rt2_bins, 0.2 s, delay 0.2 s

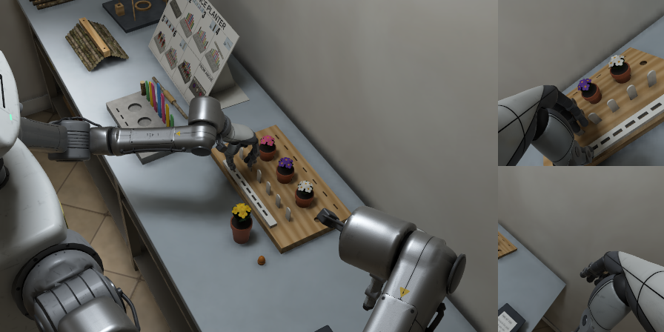R 496 -459 515, 0 0 -100, 100 0 0, 104, tips 9 -10 133, 25 112 135, 7 113 135, -11 113 131. L 688 184 105, -6 1 -100, -99 14 6, 31, tips 15 -27 134, 26 -74 135, 7 -74 135, -11 -43 71. Base. Camera -15 -723 1327, 43 53 -73, 79 -61 2

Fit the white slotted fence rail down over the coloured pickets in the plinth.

0 128 128 128 128 128 128 0 128 128 128 128 128 128 128 128 128 128 128 128 128 128 128 128 128 128 179 128 128 128 128 128 128 128 128 128 128 128 128 128 128 128
